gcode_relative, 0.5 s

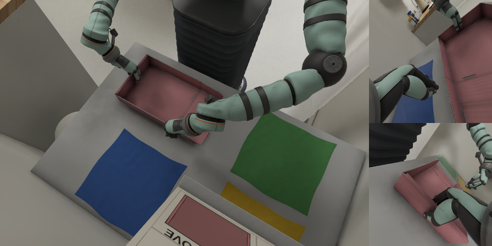R 405 -159 827, 0 1 -100, -1 100 1, 3, tips 12 34 102, 17 49 105, 1 50 105. L 533 117 883, 0 0 -100, -46 89 0, 0, tips 11 -39 102, 20 -41 105, 3 -41 106. Base. Camera 718 282 1598, -30 -21 -93, -51 86 -3

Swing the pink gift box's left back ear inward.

T1 G91 G1 X0.0 Y0.0 Z0.0 A0.0 B0.0 C0.0 S0.2
T2 G91 G1 X2.9 Y23.5 Z-37.1 A-0.2 B0.0 C0.9 S0.4
